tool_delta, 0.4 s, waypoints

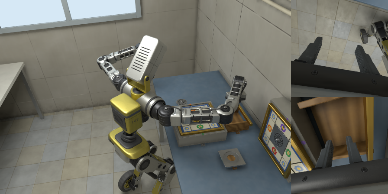R 489 1034 1172, -1 100 0, 99 1 12, 28. L -102 998 1624, 0 100 0, 13 0 -99, 70. Base. Camera 1161, -5 61 79, 100 8 0

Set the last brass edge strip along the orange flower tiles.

R503570511499500499500 L500500500 B500500500
